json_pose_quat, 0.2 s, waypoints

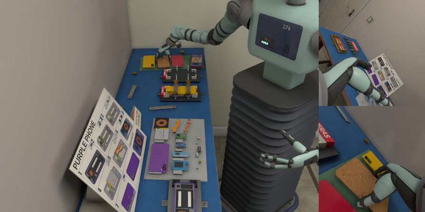R 92 -763 838, 0 0 -100, 87 -50 0, 50, tips 13 -3 104, 13 82 105, 5 37 63. L 418 291 1109, 17 -98 6, -94 -15 29, 81, tips 13 10 103, 18 -89 104, 3 -89 105. Base. Camera 984 622 1688, -42 -69 -59, -83 55 -5
{"right": {"position": [0.092, -0.763, 0.838], "rotation": [0.000, -0.866, -0.500, 0.000], "gripper": 0.050, "thumb": [0.013, -0.003, 0.104], "index": [0.013, 0.082, 0.105], "middle": [0.005, 0.037, 0.063]}, "left": {"position": [0.418, 0.291, 1.109], "rotation": [0.543, 0.586, -0.359, 0.482], "gripper": 0.081, "thumb": [0.013, 0.010, 0.103], "index": [0.018, -0.089, 0.104], "middle": [0.003, -0.089, 0.105]}, "base": [0.000, 0.000, 0.000]}

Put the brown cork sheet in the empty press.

{"right": {"gripper": 0.033, "thumb": [0.013, 0.006, 0.106], "index": [0.013, 0.072, 0.107], "middle": [0.005, 0.037, 0.060]}}
